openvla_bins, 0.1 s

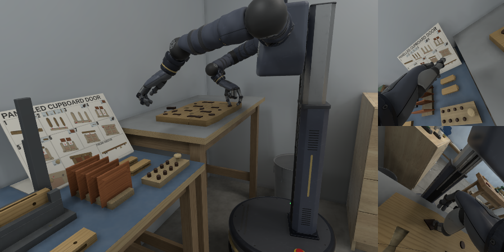R 248 -128 1310, 13 97 22, 83 1 -55, 34, tips 15 23 124, 24 72 125, 7 72 126, -10 40 65, -21 39 60. L -113 -74 876, 5 96 27, 95 4 -30, 0, tips 64 -96 80, 23 -81 105, 5 -84 111, -13 -78 106, -32 -69 91. Base. Camera 1133, -5 -96 -27

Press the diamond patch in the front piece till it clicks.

128 129 128 128 128 128 92 128 128 128 128 128 128 128 128 128 128 128 128 128 128 128 128 128 128 128 128 128 0 128 128 128 128 128 128 128 128 128 128 128 128 128 128 128 128 128 128
